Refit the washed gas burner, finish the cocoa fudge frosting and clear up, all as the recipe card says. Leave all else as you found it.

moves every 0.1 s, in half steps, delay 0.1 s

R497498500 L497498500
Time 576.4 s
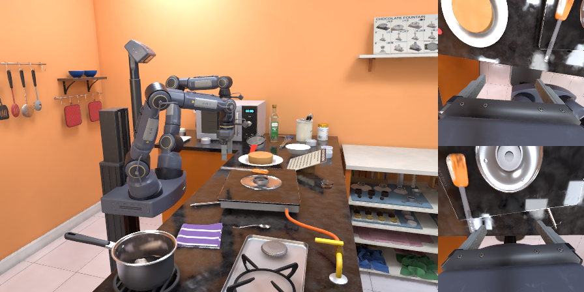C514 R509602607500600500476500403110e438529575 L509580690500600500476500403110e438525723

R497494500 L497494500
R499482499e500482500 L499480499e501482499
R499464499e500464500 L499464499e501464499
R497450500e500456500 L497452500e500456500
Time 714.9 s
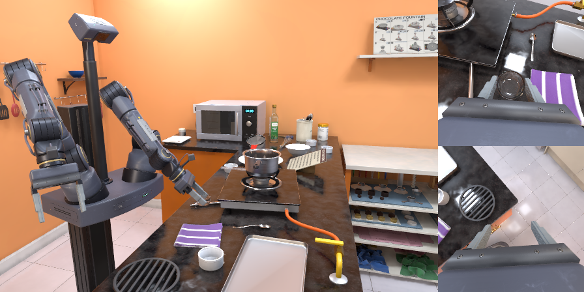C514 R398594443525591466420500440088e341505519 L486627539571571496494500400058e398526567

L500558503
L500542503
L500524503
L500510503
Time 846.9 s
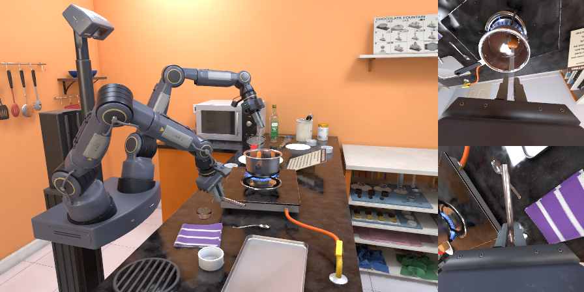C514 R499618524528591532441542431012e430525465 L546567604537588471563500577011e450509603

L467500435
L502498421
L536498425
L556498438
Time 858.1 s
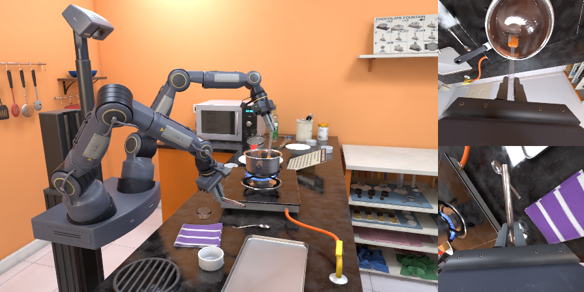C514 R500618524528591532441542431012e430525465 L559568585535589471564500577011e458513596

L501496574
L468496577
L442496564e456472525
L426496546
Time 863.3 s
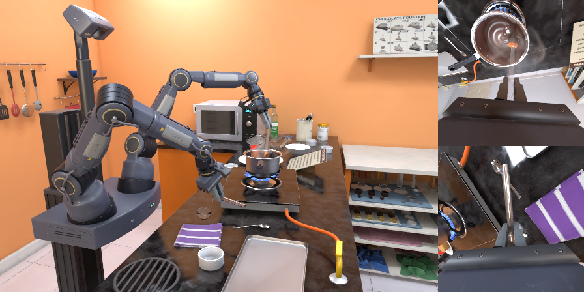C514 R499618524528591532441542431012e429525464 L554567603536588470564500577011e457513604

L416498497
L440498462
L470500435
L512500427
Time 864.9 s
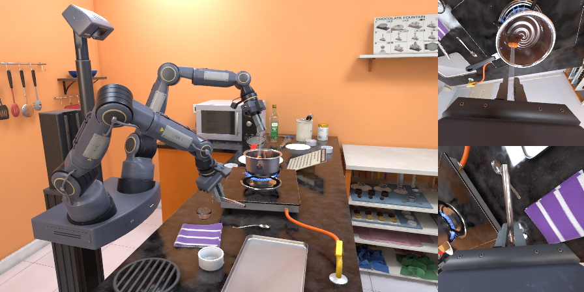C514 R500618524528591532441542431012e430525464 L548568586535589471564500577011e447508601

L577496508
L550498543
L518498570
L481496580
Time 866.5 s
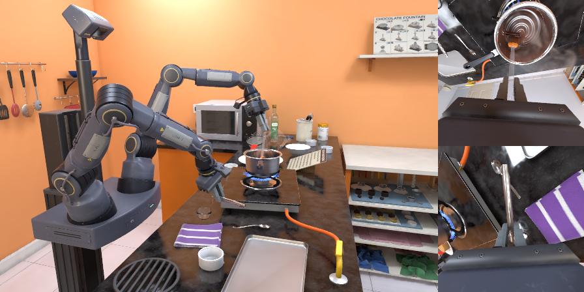C514 R500618524528591532441542431012e430525465 L552568585535589471564500577011e451509600

L536498546
L489498557
L448496545
L437498505
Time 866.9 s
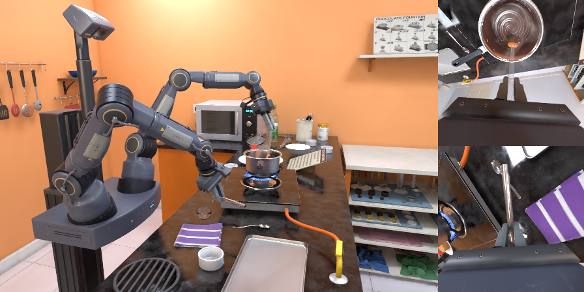C514 R500618524528591532441542431012e429525465 L556568593536588470564500577011e458513601

L453498463
L496500442
L540498447
L566500481
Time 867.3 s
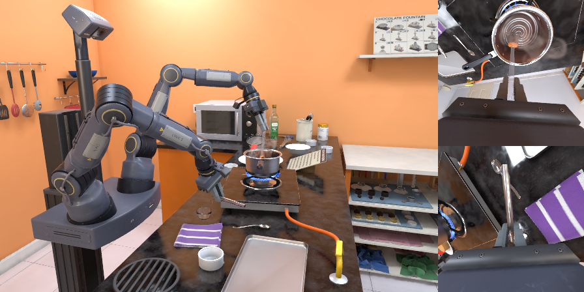C514 R499618524528591532441542431012e430525465 L551568586536589471564500577011e450509602

L567498518
L538496553
L502496575
L467496578
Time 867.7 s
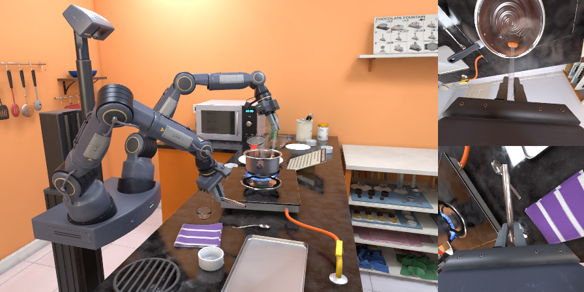C514 R500618524528591532441542431012e429525464 L562568592535589471564500577011e463516599

L445498566
L426498546
L416498524
L422496491
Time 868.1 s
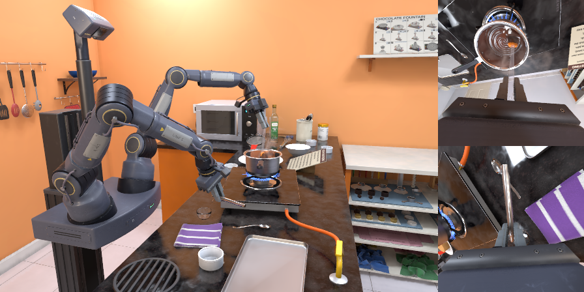C514 R500618524528591532441542431012e429525464 L550568604537588470564499577011e453511607

L436498461
L471498436
L505500423
L537500426
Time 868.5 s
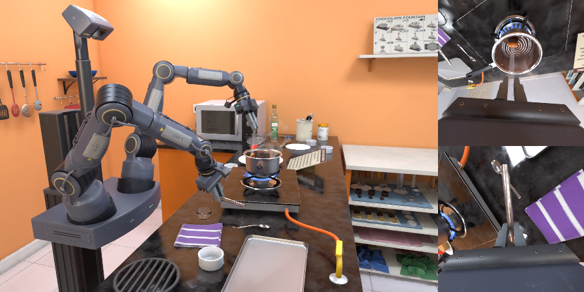C514 R499618524528591532441542431012e430525464 L540567595536589471564499577011e441506609

L558498439
L572496463
L577498486
L566498522
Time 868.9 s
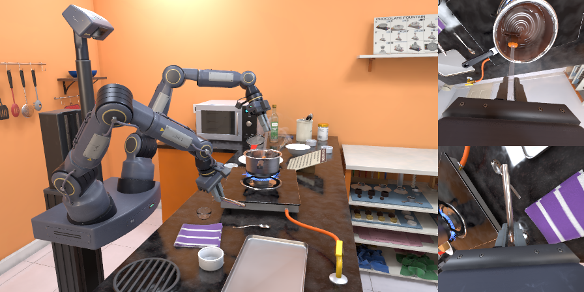C514 R500618524528591532441542431012e430525465 L554568584535589471564500577011e452510601

L545498552
L509496573
L475496575
L445496555
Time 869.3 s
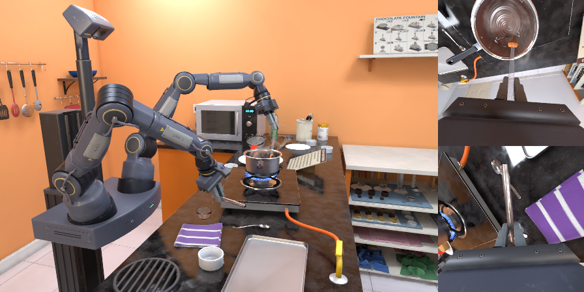C514 R500618524528591532441542431012e429525465 L561568595536589470564500577011e462516601

L430498523
L447498481
L476498452
L505500447
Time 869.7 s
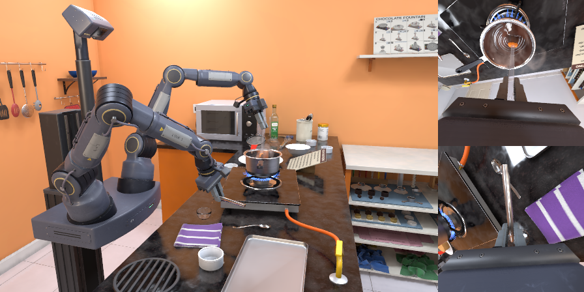C514 R499618524528591532441542431012e429525464 L550568598536588471564500577011e451510606

L518498462
L516498482
L508498494
hold
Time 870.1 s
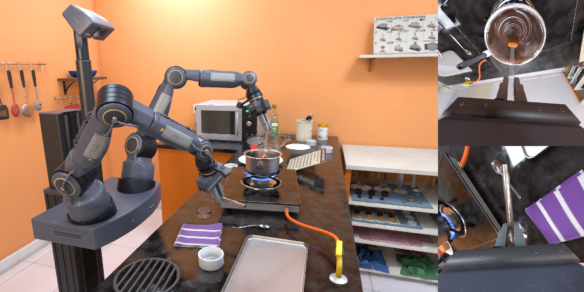C514 R500618524528591532441542431012e430525464 L553568591536589471564500577011e454511603

hold
hold
hold
hold
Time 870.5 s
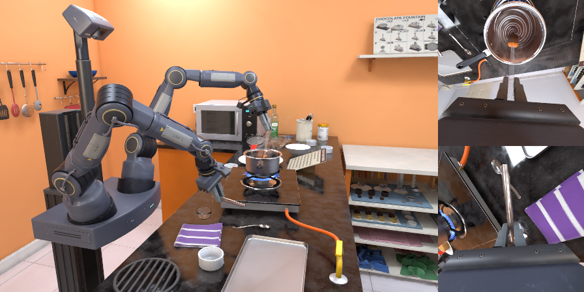C514 R500618524528591532441542431012e429525465 L554568591536589471564500577011e454511603

hold
hold
hold
hold
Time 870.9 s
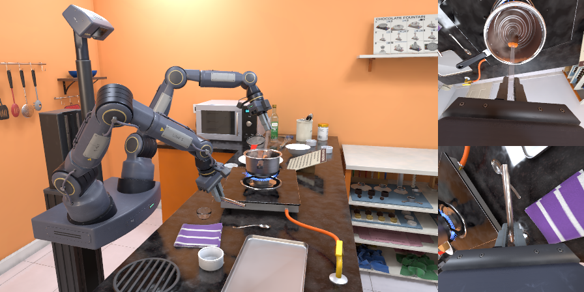C514 R500618524528591532441542431012e429525464 L554568591536589471564500577011e454511603

hold
hold
hold
hold
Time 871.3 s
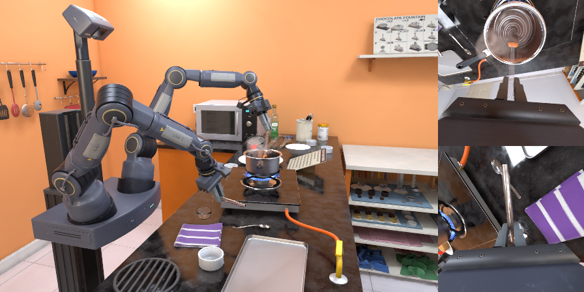C514 R500618524528591532441542431012e429525464 L554568591536589471564500577011e454511603

hold
hold
hold
hold
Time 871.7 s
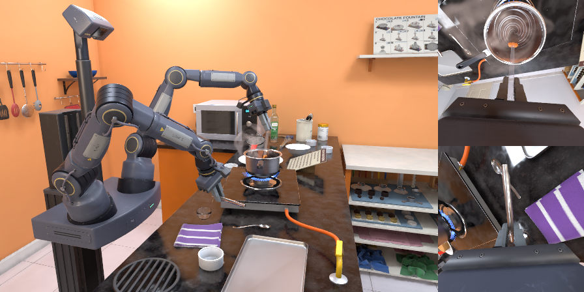C514 R500618524528591532441542431012e429525464 L554568591536589471564500577011e454511603

hold
hold
hold
hold
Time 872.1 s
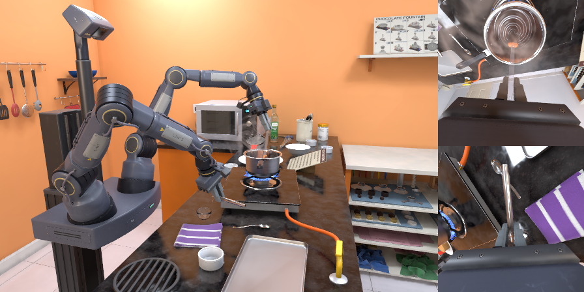C514 R500618524528591532441542431012e429525464 L554568591536589471564500577011e454511603

hold
hold
hold
hold
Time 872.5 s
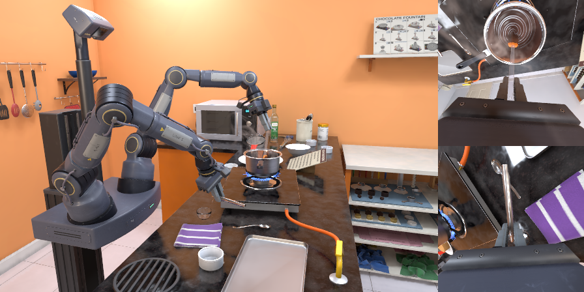C514 R500618524528591532441542431012e429525464 L554568591536589471564500577011e454511603

hold
hold
hold
hold
